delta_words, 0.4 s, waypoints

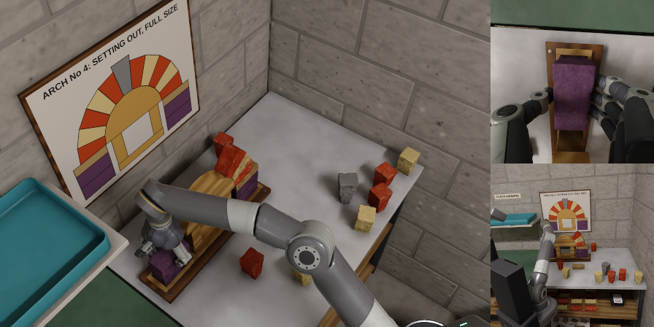R -226 1264 705, 0 100 0, -80 0 60, 56, tips 0 -40 176, 30 39 178, 0 39 178, -30 39 178. Base. Camera 1376, 0 77 64, 100 1 0

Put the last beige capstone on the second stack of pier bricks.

R down 1 tipaway 0 open 14t500492500i500507500m500506500r500507500 B500500501
